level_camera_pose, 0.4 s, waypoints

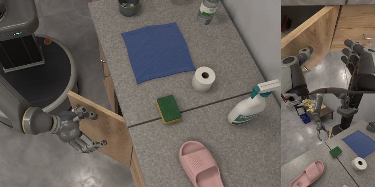R -107 1137 390, 70 71 13, 19 0 -98, 93, tips 0 -59 176, 30 57 178, 0 57 179, -30 57 178. Camera 1410, 6 90 44, 100 -6 0
R473784347570571513519500402093t500500500i500500500m500500500r500500500

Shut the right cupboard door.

R478791359571571502503500400094t500499500r500501500
